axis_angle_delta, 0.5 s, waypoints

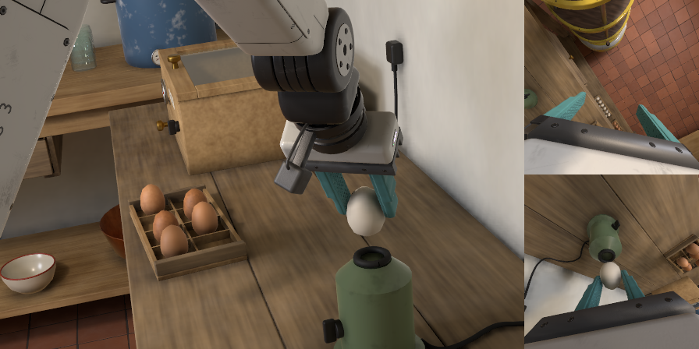R 723 -153 202, 57 11 -82, -19 98 0, 42. L 539 262 283, 0 0 -100, 0 100 0, 110. Camera -31 -561 589, 75 54 -37, 55 -83 -11

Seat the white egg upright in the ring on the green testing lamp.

right position: 0.2 -0.1 -2.6; gripper: 3.9
left position: 0.0 0.0 0.0; rotation: 0.14 -0.99 -0.09 0.1
